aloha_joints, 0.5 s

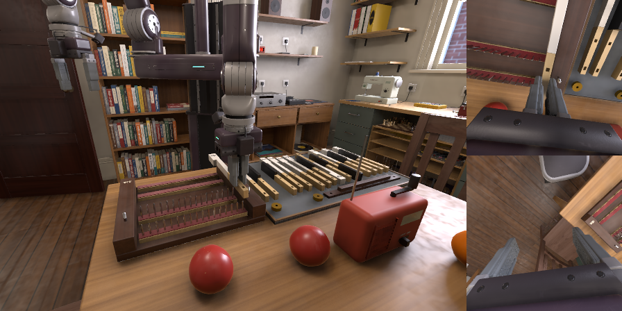R joints 6 14 22 123 0 21 -6, 347 -220 296, 0 0 -100, 0 100 0, 94. L joints 14 50 32 87 -1 11 26, 415 278 102, -2 0 -100, -62 78 1, 11. Torso joints 824. Base. Camera 861 391 341, -90 -25 -36, -27 96 1
[0.244, 0.879, 0.556, 1.523, -0.026, 0.199, 0.451, 0.12, 0.109, 0.237, 0.385, 2.153, -0.003, 0.368, -0.107, 1.00, 0.824, 0.000, 0.000, 0.000]

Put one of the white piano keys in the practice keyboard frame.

[0.246, 0.961, 0.566, 1.465, -0.009, 0.158, 0.441, 0.00, 0.109, 0.237, 0.385, 2.152, -0.003, 0.368, -0.106, 1.00, 0.824, 0.000, 0.000, 0.000]
